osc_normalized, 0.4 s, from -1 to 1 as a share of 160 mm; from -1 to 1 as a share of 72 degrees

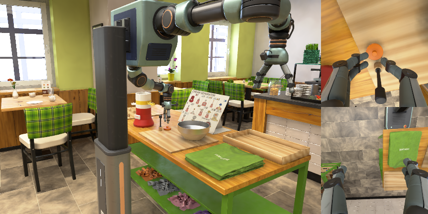R 392 -430 440, 0 0 -100, 0 100 0, 126, tips 0 -75 146, 12 74 147, -12 74 147. L 493 458 83, 0 0 -100, -36 -93 0, 28, tips 0 23 146, 12 -22 147, -12 -22 147. Base. Camera -482 -1002 562, 52 83 -21, 85 -53 0

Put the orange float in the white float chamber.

[0.000, 0.000, 0.000, 0.000, 0.000, 0.000, -1.00, 0.000, 0.000, 0.000, 0.000, 0.000, 0.000, 0.000, 0.000, 0.000, -0.002, 0.001, -0.190, 0.000, 0.000, 0.000, 0.55, 0.000, 0.000, 0.000, 0.000, 0.000, 0.000, 0.000, 0.000, 0.000, 0.000, 0.000, 0.000]
